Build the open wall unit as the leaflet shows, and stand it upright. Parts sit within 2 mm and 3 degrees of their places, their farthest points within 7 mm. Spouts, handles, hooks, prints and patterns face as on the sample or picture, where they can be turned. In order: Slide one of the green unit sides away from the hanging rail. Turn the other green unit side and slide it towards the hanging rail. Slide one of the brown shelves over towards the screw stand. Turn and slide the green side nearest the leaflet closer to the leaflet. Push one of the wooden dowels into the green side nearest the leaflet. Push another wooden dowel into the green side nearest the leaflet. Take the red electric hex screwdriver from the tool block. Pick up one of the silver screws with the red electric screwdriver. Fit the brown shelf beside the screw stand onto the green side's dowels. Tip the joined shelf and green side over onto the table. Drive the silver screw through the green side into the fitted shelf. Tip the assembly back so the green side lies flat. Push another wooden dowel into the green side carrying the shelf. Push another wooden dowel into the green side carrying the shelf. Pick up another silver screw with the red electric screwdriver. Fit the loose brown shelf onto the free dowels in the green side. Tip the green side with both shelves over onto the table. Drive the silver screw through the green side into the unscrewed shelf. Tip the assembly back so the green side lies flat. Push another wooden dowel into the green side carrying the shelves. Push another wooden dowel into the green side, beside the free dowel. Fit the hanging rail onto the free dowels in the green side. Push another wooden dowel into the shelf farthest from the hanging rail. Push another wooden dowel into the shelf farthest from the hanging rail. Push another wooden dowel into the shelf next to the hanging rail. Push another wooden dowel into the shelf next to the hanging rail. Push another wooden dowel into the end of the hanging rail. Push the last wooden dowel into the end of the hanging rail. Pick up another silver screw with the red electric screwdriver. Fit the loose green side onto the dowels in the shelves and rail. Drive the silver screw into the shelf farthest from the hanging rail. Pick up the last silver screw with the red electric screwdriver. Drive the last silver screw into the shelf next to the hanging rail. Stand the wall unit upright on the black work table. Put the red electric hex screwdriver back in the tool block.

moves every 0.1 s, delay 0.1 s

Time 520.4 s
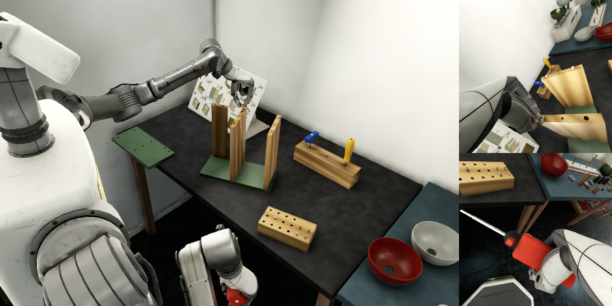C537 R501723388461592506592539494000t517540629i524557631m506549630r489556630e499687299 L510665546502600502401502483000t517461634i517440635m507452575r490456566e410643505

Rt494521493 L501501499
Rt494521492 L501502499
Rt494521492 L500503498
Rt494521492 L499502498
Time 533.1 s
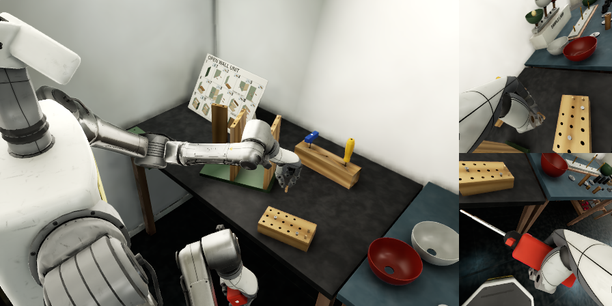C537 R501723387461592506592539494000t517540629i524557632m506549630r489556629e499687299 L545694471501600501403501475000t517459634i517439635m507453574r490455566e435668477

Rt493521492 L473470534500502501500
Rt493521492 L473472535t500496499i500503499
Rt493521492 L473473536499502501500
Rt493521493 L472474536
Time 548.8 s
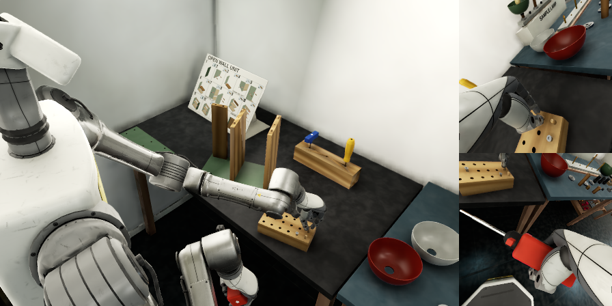C537 R501723387461592506592539494000t517541629i524557631m506549630r489556629e499687299 L566723449500600500404500471000t517461634i517440635m507453574r489455566e453671455

Rt493521493 L490462512e496493518
Rt493521493 L484461522e491493524
Rt493522492 L480461530499501500500e487492529
Rt493522492 L477461533e485490531
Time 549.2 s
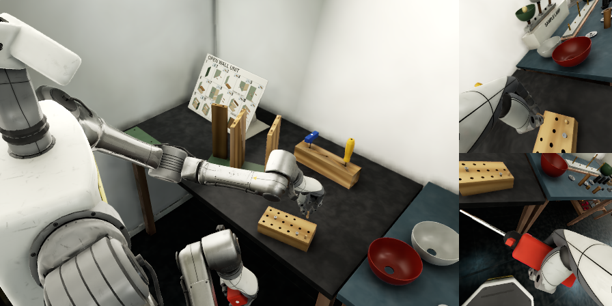C537 R501723387461592506592539494000t517540629i524557631m506549630r489556629e499687299 L562708455501600501404501471000t517461634i517440635m507453574r489455566e451669463

Rt493522492 L477461533500501501500
Rt493522492 L477462534500501501500t500496498
Rt493522492 L477462534500501500500t500496498
Rt493522492 L476463535500501500500t500496499
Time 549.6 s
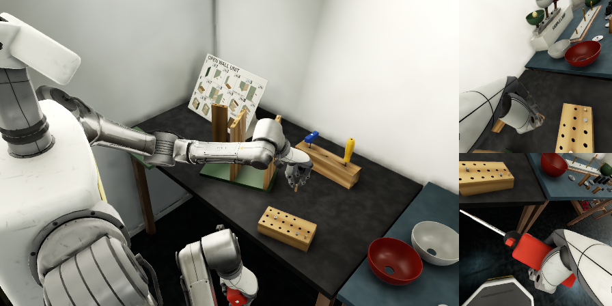C537 R501723387461592506592539494000t517540629i524557631m506549630r489556629e499687299 L551689471501600500404501473000t517460634i517440635m507453574r489455566e441663479

Rt493521492 L475465536500502501500
Rt493521492 L475466537
Rt493521492 L474468538
Rt493521492 L474470538500501500500t500496499
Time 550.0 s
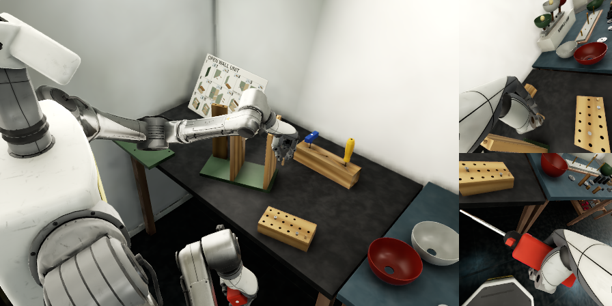C537 R501723387461592506592539494000t517541629i524557631m506549630r489556629e499687299 L540675487501600500403501475000t517460634i517440635m507453574r489455566e433657490

Rt493521493 L473473539500502500500t500496499
Rt493521493 L472475541t499496499
Rt493521492i498488496 L472478541500501501500t499496499
Rt493522492 L471482542500501501500t499496499
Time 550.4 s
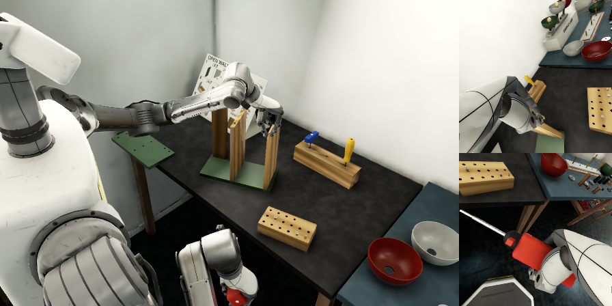C537 R501723387461592506592539494000t517540629i524557631m506549630r489556629e499687299 L530665502501600500403501477000t517460634i517440635m507453574r489455566e425651497

Rt493522492 L471485543500501500500t499496498
Rt493521492 L470489543500502500500t499496498
Rt493521492i498486494 L470493543t499496499
Rt493521492 L470498544500501501500t499496499
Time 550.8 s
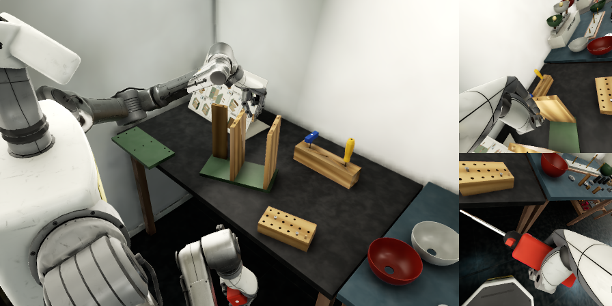C537 R501723388461592506592539494000t517540629i524558632m506549630r489556629e499687299 L515658523500600500402500479000t517460634i517440635m507453574r489455566e410644505

Rt493521492 L470501544500501500500t499496499
Rt493521492 L470504544500501500500t499496499
Rt493521492 L471506542501501500500t499496499
Rt493521493 L474506536501501500500t499496499
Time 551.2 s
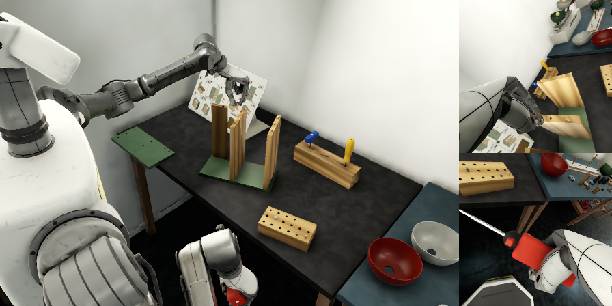C537 R501723388461592506592539494000t517541629i525556631m506549630r489557629e499687299 L504659541500600499402500481000t517460634i517440635m507453574r489455566e403640507

Rt493521493 L479505528t499496499
Rt493521492 L485503521t499496499
Rt493522492 L489502514t499496499
Rt493522492 L492501509501501500500t499496499
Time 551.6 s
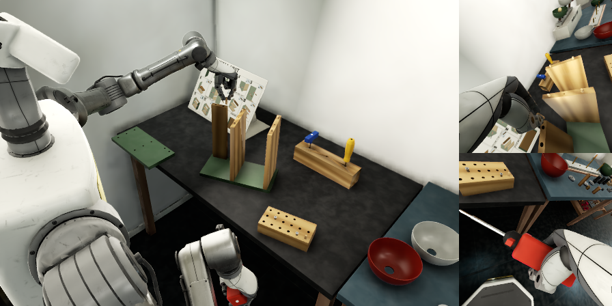C537 R501723388461592506592539494000t517540629i525556631m506549630r489557629e499687299 L494662555501600500402500482000t517460634i517440635m507453574r489455566e398638508

Rt493521492 L494500506t499496499
Rt493521492 L497499503t499496499
Rt493521492 Lt499496499
Rt493521493 Lt499496499
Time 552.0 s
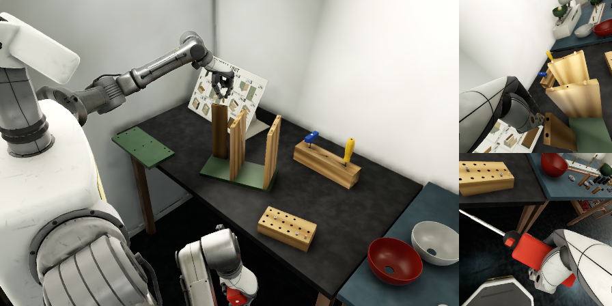C537 R501723388461592506592539494000t517540629i525556631m506549630r489557629e499687299 L492663558501600500401501483000t517460634i517440635m507453574r489455566e397637509

Rt493521493 Lt499496498
Rt493521492 L499499498t499496498
Rt494522492 Lt499496499
Rt494522492 L499499497t499496499
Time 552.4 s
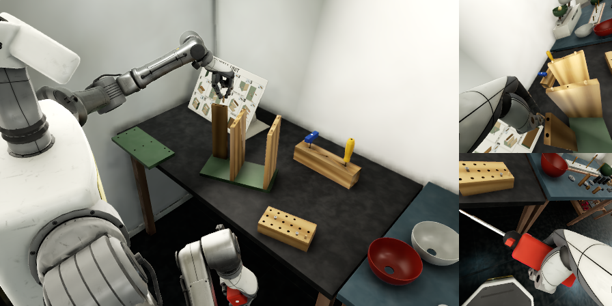C537 R501723388461592506592539494000t517540629i525556631m506549630r489557629e499687299 L492663558500600500401501483000t517460634i517440635m507453574r489455566e397637509

Rt494521492 L500498496t499496499
Rt494521492 L500498497t499496499
Rt494521492r501498499 Lt499496499
Rt494521493 Lt499496499
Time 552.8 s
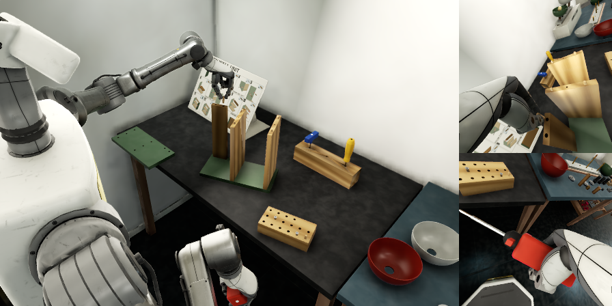C537 R501723388461592506592539494000t517541629i525556631m506549630r489557629e499687299 L492663558500600500402501483000t517460634i517440635m507453574r489455566e397637509

Rt494521493r500499500 Lt499496499
Rt494521493i496487495 L499500498t499496499
Rt494522492 L499502498t499496499
Rt494522492i497488495 L499502499500500499500t499496499
